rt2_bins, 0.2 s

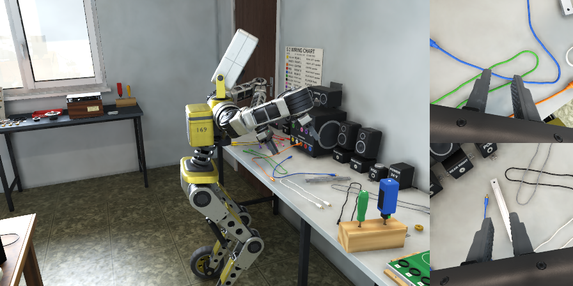R 430 -174 222, 55 -14 -82, -24 -97 0, 23. L 313 34 87, 43 -28 -86, -54 -84 0, 28. Base. Camera -223 -1508 698, 14 93 -33, 99 -16 -4

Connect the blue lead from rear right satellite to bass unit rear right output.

0 135 134 114 128 128 122 202 135 134 127 128 127 156 189 128 128 128
